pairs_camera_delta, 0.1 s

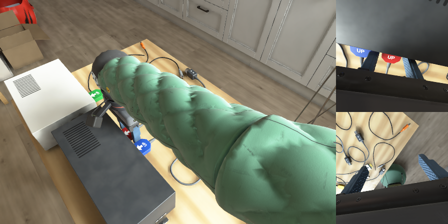R -81 -404 720, 2 65 76, 9 -76 65, 110. L -105 53 617, 2 65 76, -66 -57 50, 51. Camera 556, -2 -65 -76

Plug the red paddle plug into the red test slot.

R: position x=+0 y=+0 z=+0 rotation rx=-0.1 ry=+0.0 rz=+0.1 | L: position x=+8 y=-15 z=-7
